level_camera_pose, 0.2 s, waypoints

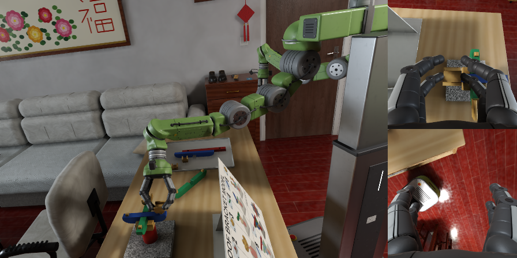R 404 456 1536, -4 100 0, 34 2 94, 126, tips 18 -74 147, 18 74 147, -18 74 147, -18 -74 147. L -177 525 608, -2 76 -65, -100 0 3, 28, tips 18 22 147, 18 -22 147, -18 -23 147, -18 23 147. Base. Camera 705, -5 40 91, 99 12 0
R601614634496600500534502594126t500500500i500500500m500500500r500500500 L456631402498576435400500503028t500500500i500500500m500500500r500500500 B500500500

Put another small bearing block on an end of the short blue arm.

L456632402497576435400499504028m500513497r500487496
